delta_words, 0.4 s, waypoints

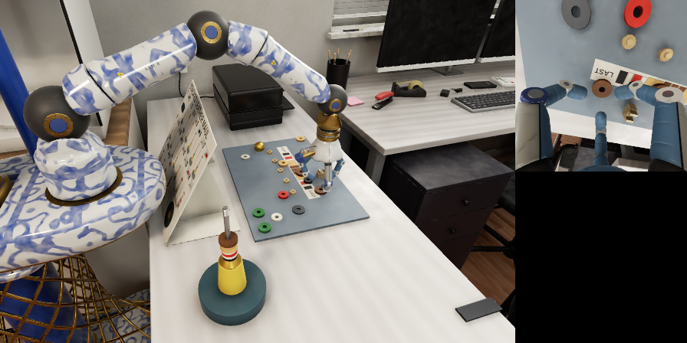R 180 564 746, 1 100 -1, -3 1 100, 43, tips 0 -30 132, 26 15 133, -26 15 132. Base. Camera 607, -1 57 82, 100 1 0

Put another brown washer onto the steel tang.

R left 1 down 34 away 1 tipaway 0 close 1t500500500i500500500m500500500 B500500500
